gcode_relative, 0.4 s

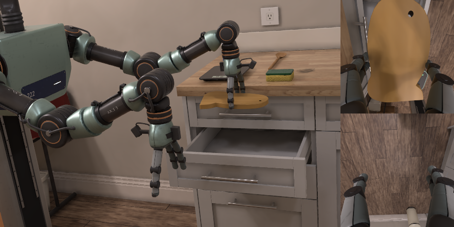R 657 -237 871, 0 0 -100, 0 100 0, 126, tips 0 -75 146, 12 74 147, -12 74 147. L 672 333 898, 2 3 -100, 4 -100 -2, 119, tips 0 69 146, 12 -66 147, -12 -69 146. Camera 1132 -1160 1362, -41 86 -30, 91 40 -12

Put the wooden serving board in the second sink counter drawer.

T1 G91 G1 X0.0 Y0.4 Z0.1
T2 G91 G1 X-28.8 Y2.5 Z-89.8 A0.0 B-1.1 C-2.7 S103.8
